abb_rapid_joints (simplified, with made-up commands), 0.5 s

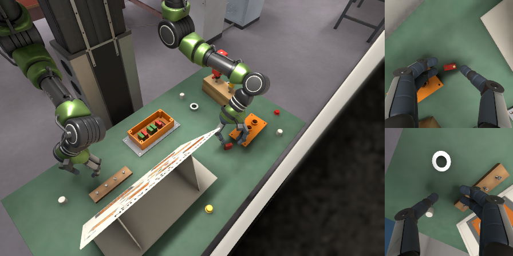R joints 5 -38 117 -31 -105 -51, 160 -282 912, 0 0 -100, 70 72 0, 40, tips 0 -29 145, 12 28 146, -12 28 146. L joints 3 -7 96 35 -104 43, 429 163 918, 26 -11 -96, -66 -74 -9, 42, tips 0 30 145, 12 -29 147, -12 -29 146. Torso joints 816. Base. Camera 619 -310 1604, -38 47 -79, 73 68 6
T_ROB_R: MoveAbsJ [4.5,-37.8,116.7,-30.8,-104.7,-51.4], v10, fine, tool0;
T_ROB_R: g_MoveTo 39.8;
T_ROB_R: Set_thumb [0.0,-28.7,145.2];
T_ROB_R: Set_index [11.5,27.9,146.4];
T_ROB_R: Set_middle [-11.5,28.4,146.5];
T_ROB_L: MoveAbsJ [3.4,-6.7,96.0,34.6,-104.2,42.6], v10, fine, tool0;
T_ROB_L: g_MoveTo 42.0;
T_ROB_L: Set_thumb [0.0,30.2,145.2];
T_ROB_L: Set_index [11.5,-29.1,146.6];
T_ROB_L: Set_middle [-11.5,-28.8,146.4];
Set_torso [815.8];
Set_base [0.0,0.0,0.0];

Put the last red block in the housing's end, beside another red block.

T_ROB_R: g_MoveTo 40.3;
T_ROB_R: Set_thumb [0.0,-29.3,145.2];
T_ROB_R: Set_index [11.5,28.1,146.4];
T_ROB_R: Set_middle [-11.5,28.1,146.4];
T_ROB_L: MoveAbsJ [3.3,-6.9,95.8,34.4,-103.7,42.4], v10, fine, tool0;
T_ROB_L: g_MoveTo 42.1;
T_ROB_L: Set_thumb [0.0,30.4,145.0];
T_ROB_L: Set_index [11.5,-29.7,146.6];
T_ROB_L: Set_middle [-11.5,-29.5,146.6];
Set_base [0.1,0.1,0.0];
